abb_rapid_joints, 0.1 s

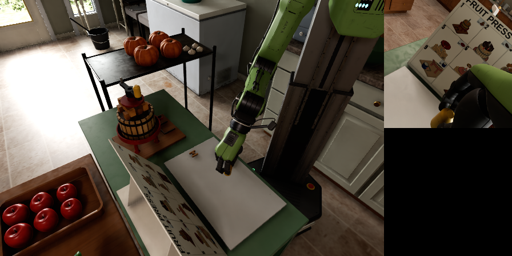R joints 0 14 101 -69 24, 482 -269 159, -3 0 -100, 94 -34 -3, 17, tips 14 29 124, 24 60 125, 6 62 125, -10 42 56. Torso joints 877. Base. Camera 953 -198 771, -67 -29 -68, -38 93 -2
MoveAbsJ [0.4,14.1,101.2,-69.0,23.9], vmax, fine, tool0;
g_MoveTo 16.7;
Set_thumb [14.4,29.4,124.2];
Set_index [24.4,60.4,125.4];
Set_middle [6.1,61.9,125.1];
Set_ring [-10.0,42.4,55.9];
Set_torso [876.9];
Set_base [0.0,0.0,0.0];

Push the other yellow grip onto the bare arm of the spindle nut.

MoveAbsJ [3.7,19.7,101.4,-76.6,32.4], vmax, fine, tool0;
g_MoveTo 2.3;
Set_thumb [17.1,47.6,119.0];
Set_index [22.2,50.1,121.8];
Set_middle [5.5,53.3,121.2];
Set_ring [-9.9,42.4,55.8];
